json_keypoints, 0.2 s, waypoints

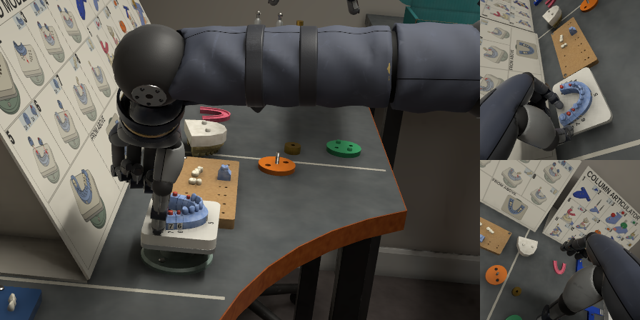R 439 49 241, 0 0 -100, 100 0 0, 96, tips 15 -12 123, 21 106 124, 4 106 125, -13 107 122, -28 104 102. L 554 452 68, 0 3 -100, -27 96 3, 16, tips 15 -26 125, 15 -71 126, 6 -43 74, -10 -40 66, -22 -39 60. Camera 361 1225 472, 13 -91 -39, -98 -17 9
{"right": {"points": [438.5, 49.1, 361.3, 380.5, 49.1, 241.3, 496.5, 49.1, 241.3], "thumb": [14.9, -12.0, 123.1], "index": [21.1, 105.6, 124.2], "middle": [3.9, 106.3, 125.3], "ring": [-12.6, 106.7, 121.6], "little": [-28.2, 104.3, 102.2]}, "left": {"points": [554.5, 448.6, 187.7, 549.0, 469.0, 68.3, 558.8, 434.5, 67.3], "thumb": [15.1, -26.1, 124.5], "index": [14.8, -70.8, 125.6], "middle": [6.3, -43.2, 73.6], "ring": [-10.3, -40.2, 65.8], "little": [-21.6, -39.1, 59.6]}}

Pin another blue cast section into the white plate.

{"right": {"points": [438.8, 49.2, 361.4, 380.9, 49.2, 241.4, 496.9, 49.3, 241.4]}, "left": {"points": [553.9, 444.1, 212.5, 548.3, 464.3, 93.1, 558.1, 430.7, 92.1], "thumb": [14.8, -26.0, 124.6], "index": [14.8, -68.6, 125.4], "middle": [6.2, -43.4, 74.5], "ring": [-10.4, -40.2, 64.3], "little": [-21.3, -39.1, 59.9]}}
